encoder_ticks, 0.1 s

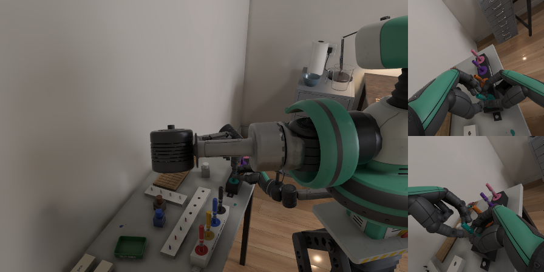R joints 23 1 -78 77 113 48 -4, 409 234 74, 44 87 -21, 89 -45 1, 7, tips 14 35 124, 23 57 125, 5 58 125, -10 43 56, -22 42 51. L joints 89 81 -113 126 46 -38 45, 409 240 111, -2 -1 -100, -93 36 2, 20, tips 15 -30 124, 24 -64 125, 6 -64 125, -10 -40 66, -22 -39 60. Torso joints 295. Base. Camera -469 573 840, 82 -20 -54, -24 -97 0
2309,2057,1164,2922,3333,2590,2005,7,14,35,124,23,57,125,5,58,125,-10,43,56,-22,42,51,3065,2964,758,3487,2568,1613,2561,20,15,-30,124,24,-64,125,6,-64,125,-10,-40,66,-22,-39,60,295,0,0,2048

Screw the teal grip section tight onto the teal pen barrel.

2309,2057,1164,2920,3333,2589,2007,0,18,63,112,21,42,119,5,44,119,-10,44,55,-22,42,51,3017,2919,797,3532,2403,1420,2919,20,16,-30,124,24,-64,125,6,-64,125,-10,-40,66,-21,-39,60,295,0,0,2048
